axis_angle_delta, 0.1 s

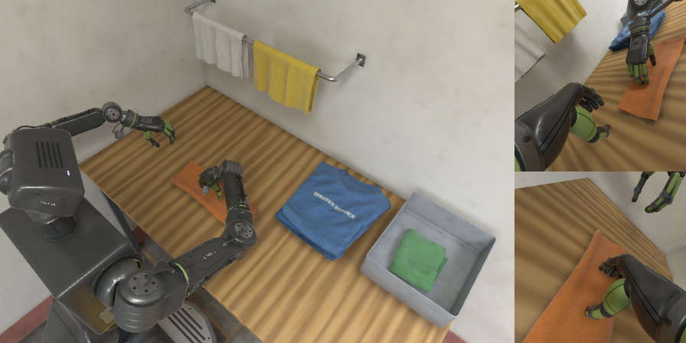R 509 108 822, 0 1 -100, 0 100 1, 81, tips 15 -1 124, 21 95 126, 4 95 125, -13 94 122, -27 94 107. L 495 342 945, 18 -15 -97, -76 60 -24, 41, tips 15 -19 124, 21 -75 125, 4 -75 125, -13 -76 122, -28 -78 109. Base. Camera 4 -577 1924, 48 43 -76, 66 -75 0

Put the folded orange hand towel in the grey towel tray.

right position: -0.1 0.0 -0.2; gripper: 6.3; thumb: 0.1 1.6 0.1; index: 0.0 -0.7 0.1; middle: 0.0 -0.4 0.0; ring: 0.0 -0.4 0.0; little: -0.1 -0.2 0.1
left position: 0.0 0.0 0.0; gripper: 4.1; thumb: 0.0 0.0 0.0; index: 0.0 0.0 0.0; middle: 0.0 0.1 0.0; ring: 0.0 0.1 0.0; little: 0.0 0.1 0.0
base: 0.0 0.0 0.0
